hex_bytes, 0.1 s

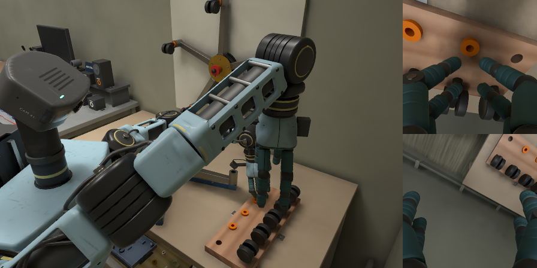R 124 317 428, 0 100 0, 14 0 99, 112, tips 19 -66 131, 19 66 131, -19 66 131, -19 -66 131. L 205 641 780, 24 97 -10, 36 1 93, 19, tips 18 18 131, 19 -18 131, -19 -17 131, -19 18 131. Base. Camera 715, -1 46 89, 100 1 0

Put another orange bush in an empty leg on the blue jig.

8008008008008008000008008008008008008008008008008008008008197F8856800800800D31800800800800800800800800800800800800800800800
